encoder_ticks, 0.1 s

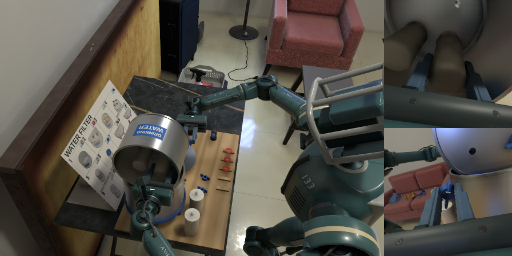R joints 74 56 -88 80 3 73 -102, 485 -163 971, -10 99 10, 99 11 -5, 20. L joints 77 40 -78 83 -19 48 -82, 533 20 1011, 1 -100 -8, -100 -1 2, 46. Torso joints 295. Base. Camera 333 682 1836, 12 -72 -69, -98 -20 3
2887,2683,1052,2960,2080,2877,884,20,2927,2502,1161,2992,1837,2598,1120,46,295,0,0,2048

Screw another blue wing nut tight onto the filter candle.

2823,2673,1085,3004,2224,2748,889,0,2925,2502,1162,2992,1838,2598,1119,36,295,0,0,2048
